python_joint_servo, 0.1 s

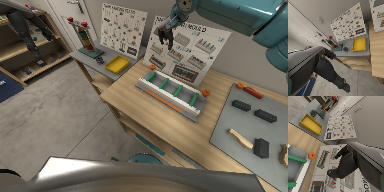R joints 110 19 -88 74 72 -68 21, 658 -69 1040, 12 -20 -97, 84 55 -1, 29, tips 15 16 125, 15 77 125, 6 44 74. L joints 79 62 -25 119 67 -115 49, 466 365 1121, 0 0 -100, -97 -25 0, 96, tips 15 12 123, 21 -106 124, 4 -106 125. Torso joints 248. Base. Camera 164 5 1291, 57 4 -82, 7 -100 0
right.servo_j([1.914, 0.328, -1.538, 1.284, 1.252, -1.182, 0.370])
right.gripper.move(0.029)
right.move_thumb(0.015, 0.016, 0.125)
right.move_index(0.015, 0.077, 0.125)
right.move_middle(0.006, 0.044, 0.074)
left.servo_j([1.381, 1.088, -0.441, 2.076, 1.165, -2.009, 0.850])
left.gripper.move(0.096)
left.move_thumb(0.015, 0.012, 0.123)
left.move_index(0.021, -0.106, 0.124)
left.move_middle(0.004, -0.106, 0.125)
torso.move(0.248)
base.move(0.000, 0.000, 0.000)

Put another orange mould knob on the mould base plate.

right.servo_j([1.956, 0.474, -1.517, 1.378, 1.277, -1.262, 0.428])
left.servo_j([1.381, 1.088, -0.442, 2.076, 1.164, -2.010, 0.850])
